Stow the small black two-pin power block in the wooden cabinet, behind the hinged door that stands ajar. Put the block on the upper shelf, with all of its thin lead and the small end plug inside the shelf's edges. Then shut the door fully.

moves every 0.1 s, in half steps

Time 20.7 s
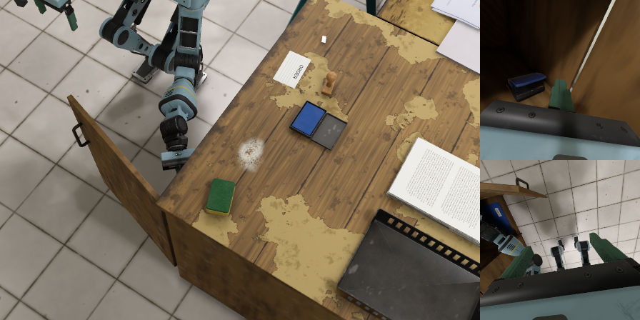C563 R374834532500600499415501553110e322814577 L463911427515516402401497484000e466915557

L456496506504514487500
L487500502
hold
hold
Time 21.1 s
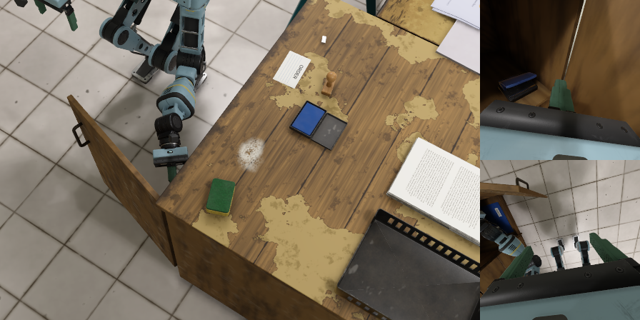C563 R374834532500600499415501553110e322814577 L458911428510517402400503490000e469915557

L500500500
R500498500
R500492500e500490503 L500492500e508492497
R501480501e503480506 L501478499e513478495
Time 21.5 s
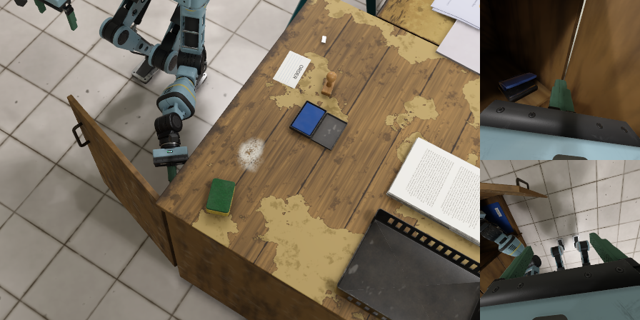C563 R374833532500600499415501553110e322813577 L458909428510517402401503490000e469914557

R501468501e505468507 L501464499e511464497
R501460501e507460510 L500458500e508456500
R501450501499500501500e510454510 L500450500499500501500e510452498
R501448501e510452510 L500450500e510452498
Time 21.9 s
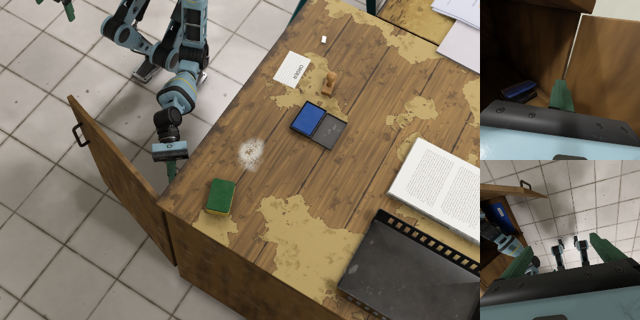C563 R374823532500600498415500553110e324805579 L458899428510516402400502490000e472905556

R500454500e507456510 L500456500e506452500
R499462499e506460508 L500460500e501452501
R500462500e506460508 L500460500e501452501
R500458500e506458508 L500460500e501454501
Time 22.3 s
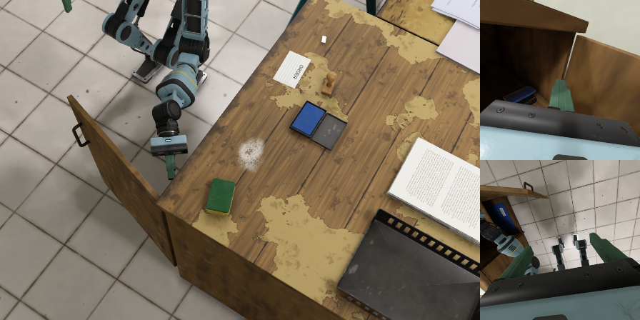C563 R374814532500600499415500553110e325795581 L457890428510516402400502490000e472895556

R500458500e506458508 L500458500e503454500
R500458500e506458508 L500458500e503454500
R500458500e507458507 L501460499e500454500
R500460500e506458505 L500460500e500456500
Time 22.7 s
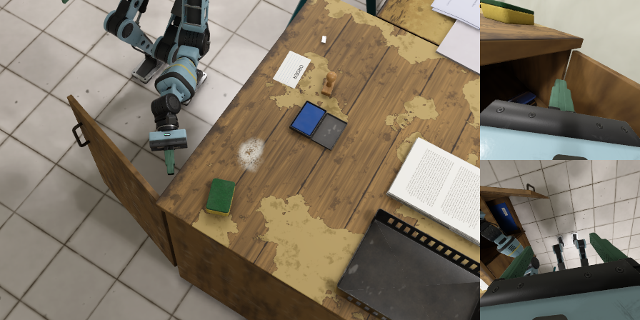C563 R374805532499600499415500553110e327786582 L458881428510516402400502490000e473885556

R499460499e506458505 L500458500e503458500
R499460499e506460505 L500460500e503458500
R501458499e506458505 L500460500e501458499
R501460499e506460505 L500462500e501458499
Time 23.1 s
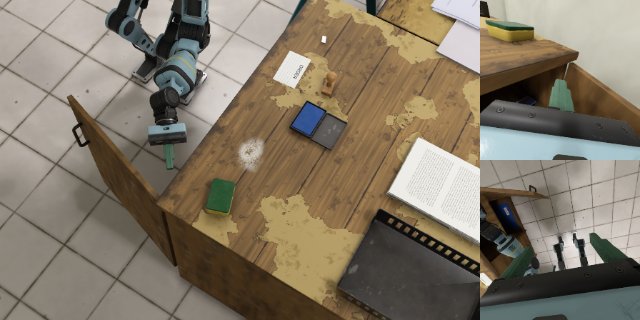C563 R374796532500600499415500553110e328777583 L458871428510516402400502490000e473876556

R499462499e504460504 L500462500e503458500
R499466499501500499500e503464506 L500466500501500499500e501458501
R499474499e500470506 L500476500e497462503
R500488500 Le499478501
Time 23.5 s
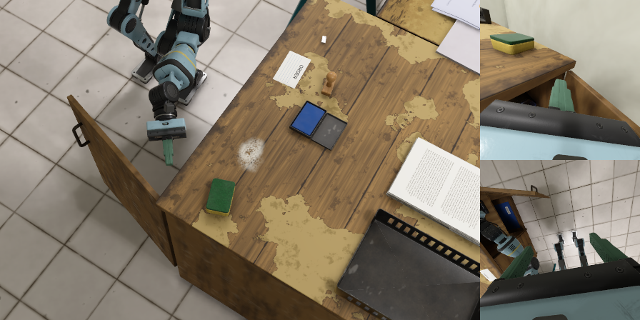C563 R374790532500600499415501553110e329769584 L458866428510517402400503490000e473867556

hold
hold
L500496500
R500498500
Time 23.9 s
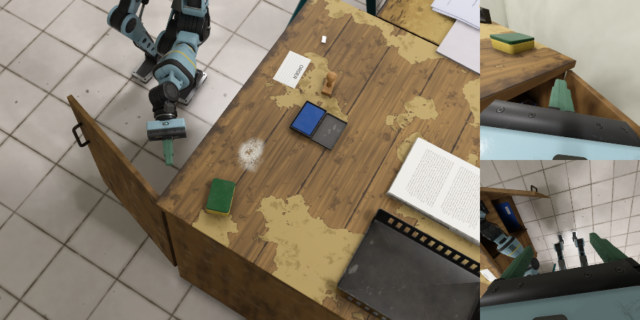C563 R374789532500600499415501553110e329769584 L458866428510517402400503490000e473866556

hold
L482496502507502498500
L449494508517506494500
L421488512527510492500
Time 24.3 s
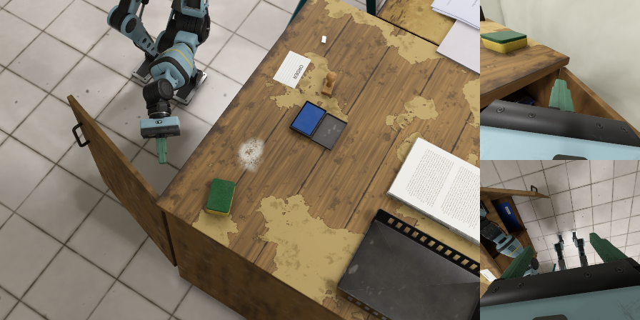C563 R374789532500600499415501553110e329769584 L450865429508524403400506494000e473866555

L403486514534512490500
L396482513535512492500
L394484511535512492500
L396486513535512492500
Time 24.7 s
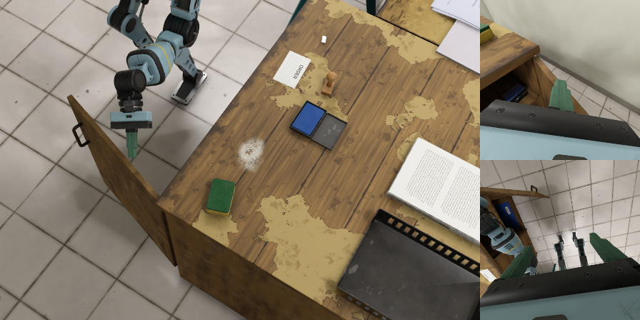C563 R374789532500600499415501553110e329769584 L431862432502545411401513504000e464860547

L396490513534514493500e419454466
L400506514534514493500e402450483
L402528518534514493500e406450490
L417550519530512495500e439460490
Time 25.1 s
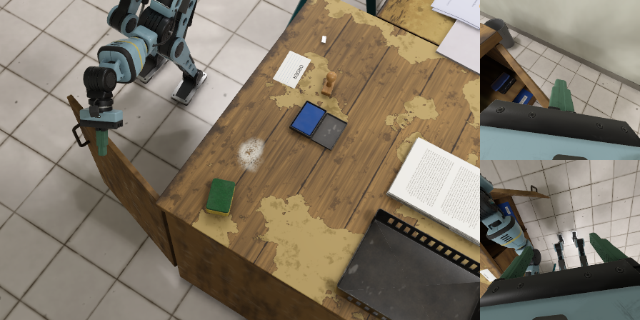C563 R374790532500600499415501553110e329769584 L407864435497568427403516519000e445850542

L444566516520510496500
L469576513513506498500
L486576509507502498500
L501558520506500500500
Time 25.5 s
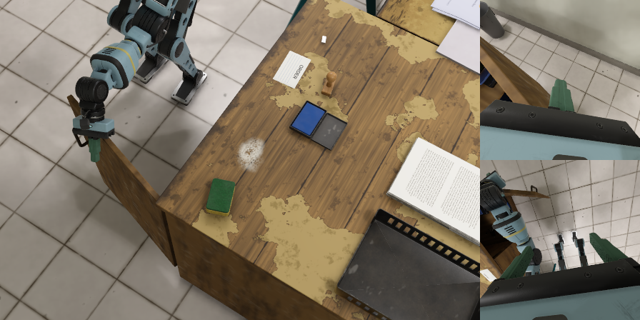C563 R374789532500600499415501553110e329769585 L401880437496574433404516524000e441847541

L510534542508498500500
L518522563510498498500
L521516571510496498500e512540555
L527512571510494498500e515540555
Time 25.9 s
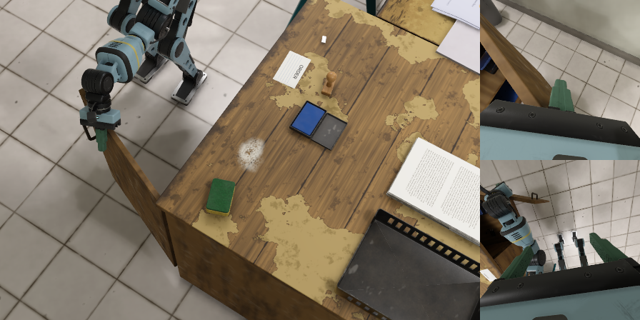C563 R374789532500600499415501553110e329769584 L404882448496579439404514524000e442853549

L534506567506494497500
L544504570506492497500
L555500573504490498500
L568500571504490498500
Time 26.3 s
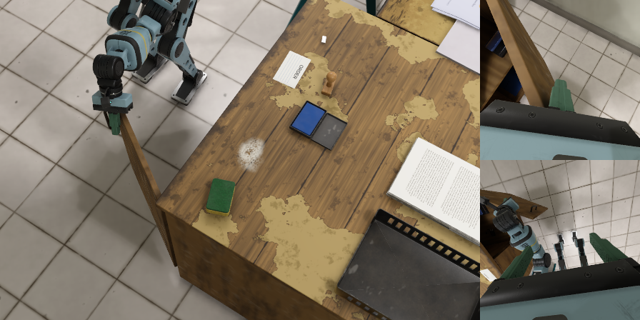C563 R374789532500600499415501553110e329769584 L415883465501583444403514519000e445861561

L575498566504490498500e532530557
L582498559504488498500e537526551
L587498550501488499500
L592498542500488497500
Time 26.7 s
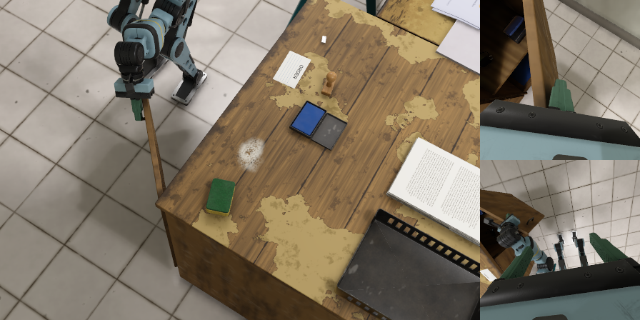C563 R374789532500600499415501553110e329768585 L430883476505584446402514513000e452867574

L596498534496486496500
L597498525493484496500
L601498514493484496500
L601498503490484496500
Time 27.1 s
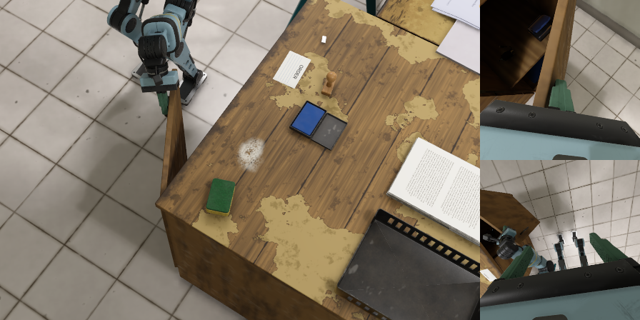C563 R374789532500600499415501553110e329769585 L454883482514581443401517500000e460870582

L602500493487482493500e547510517
L601500485484480491500e547508508
L600498475483478489500
L589498468483480489500
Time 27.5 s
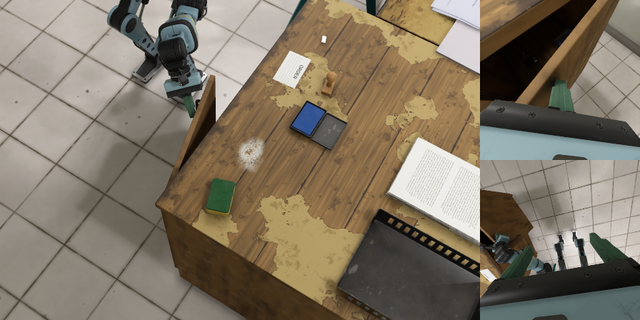C563 R374789532500600499415501553110e329769585 L473883479526574438403521485000e470872584

L572498466483482489500
L557500468484484491500
L543498471488488492500
L534498475490490493500
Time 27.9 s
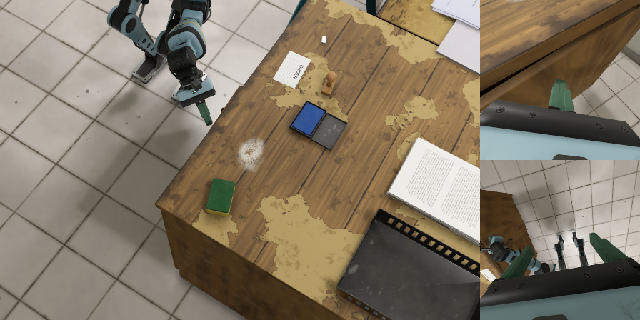C563 R374789532500600499415501553110e329769584 L487883471539564434408525470000e473872582

L529500478490490493500
L525500479491492492500
L525498479491492492500
L521500484493494496500
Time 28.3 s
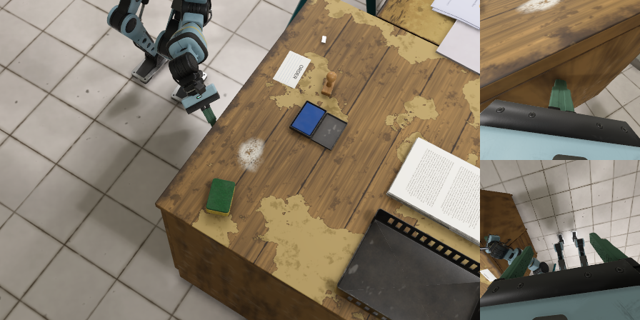C563 R374789532500600499415501553110e329769584 L492883467546557433411528463000e474872579

L512500490
L512500490499498499500
hold
hold
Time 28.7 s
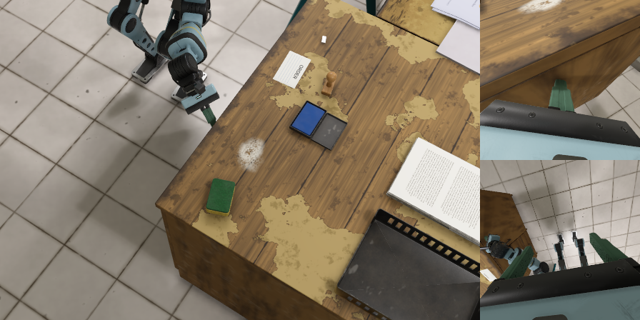C563 R373789532500600499415501553110e329769584 L492883467547557433412527462000e473872579

L501500496499500499540
L489500503499500499540
L474494511500500497540
L462486517500500497540
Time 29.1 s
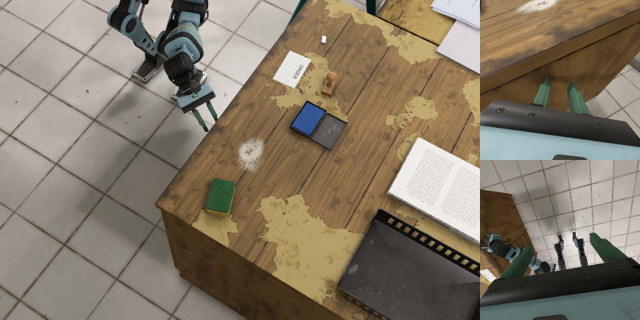C563 R374789532500600499415501553110e329769584 L489882468548556432412528461032e471872580

L452480508500500500540
L453476495500500500540
L454472490500500500540
L457472490500500500535
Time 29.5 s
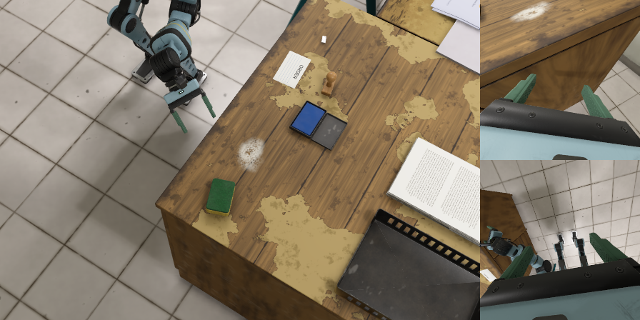C563 R374789532500600499415501553110e329769584 L478876468548556432412528461097e464871579

L464474491
L473482494e488496486
L486492498
L496496499
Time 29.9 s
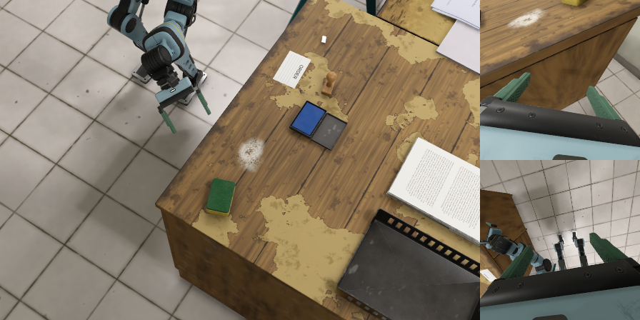C563 R374789532500600499415501553110e329769584 L473873467548556432412528461110e461870576

hold
hold
hold
L500500500
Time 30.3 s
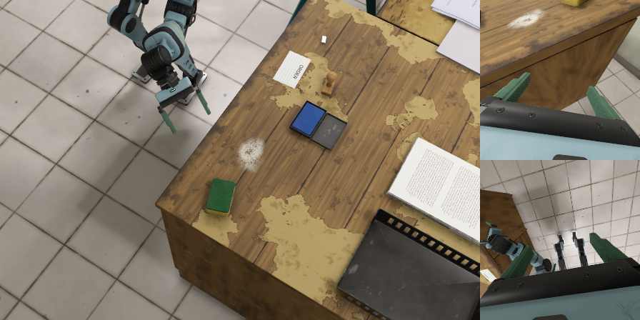C563 R374789532500600499415501553110e329769584 L473873467548556432412528461110e461870576

hold
hold
hold
hold
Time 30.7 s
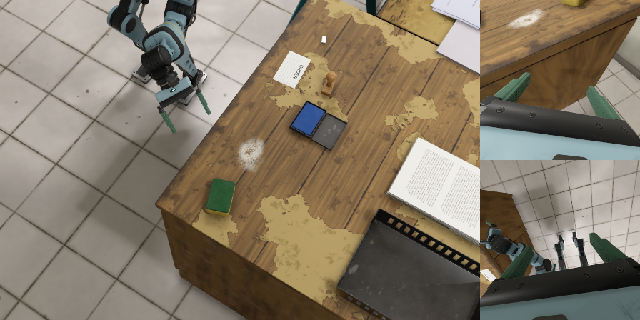C563 R374789532500600499415501553110e329769584 L473873467548556432412528461110e461870576

done
